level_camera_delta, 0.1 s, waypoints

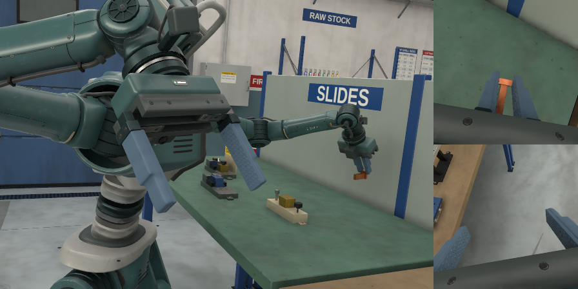R 3 101 390, 49 73 -47, -71 3 -70, 110. L 496 251 1322, 46 81 35, 61 0 -79, 19. Base. Camera 451, 1 15 99, 100 -7 0

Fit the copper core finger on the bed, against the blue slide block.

R500500500 L501500500500500500481 B486553545
